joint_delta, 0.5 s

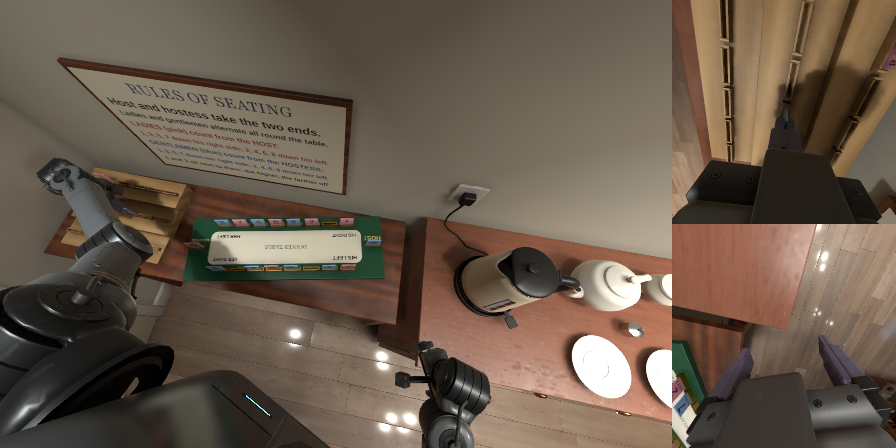R joints -28 13 -17 132 16 -103 49, 252 -204 936, 0 0 -100, -69 -73 0, 94. L joints 9 38 78 44 14 -83 16, 127 830 883, 0 0 -100, 93 36 0, 2. Torso joints 566. Base. Camera 207 31 1673, 31 20 -93, 55 -84 0

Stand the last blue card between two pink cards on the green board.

R500500501500500500499500 L477449466670536381501498 B500500500
